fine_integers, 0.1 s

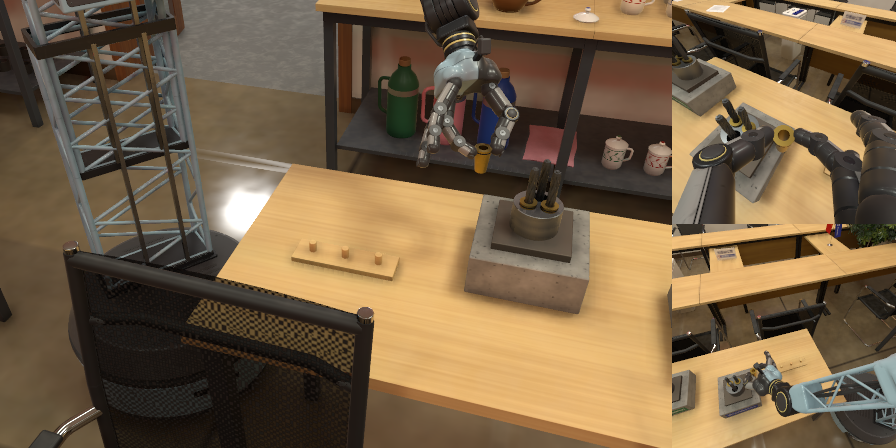R 803 386 245, 75 -32 -57, -39 -92 1, 23, tips 0 -25 175, 30 95 176, 0 22 177, -30 99 175. Camera 1477 -340 822, -67 42 -61, 54 84 -1
80307,38560,24528,25800,-5166,13392,2332,0,-2485,17517,3034,9506,17552,0,2177,17713,-3034,9875,17526

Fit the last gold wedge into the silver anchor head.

82908,42434,26997,25198,-6258,12982,890,0,-1160,17121,3034,9510,17548,0,204,16975,-3034,9867,17530
